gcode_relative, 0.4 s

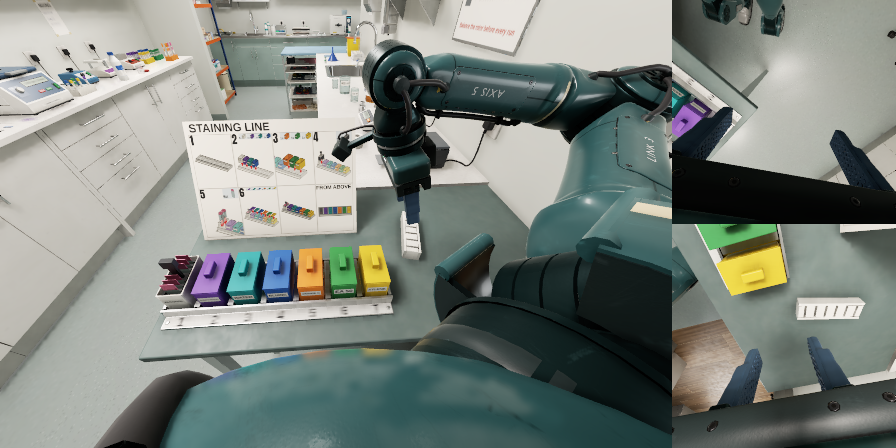R 280 -327 210, -15 -27 -95, 86 -51 1, 52. L 299 249 277, 0 0 -100, 0 100 0, 110. Base. Head -34 45. Camera 97 -46 468, 59 -40 -70, -57 -82 0

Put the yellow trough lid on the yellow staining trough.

T1 G91 G1 X-0.5 Y-3.5 Z2.7
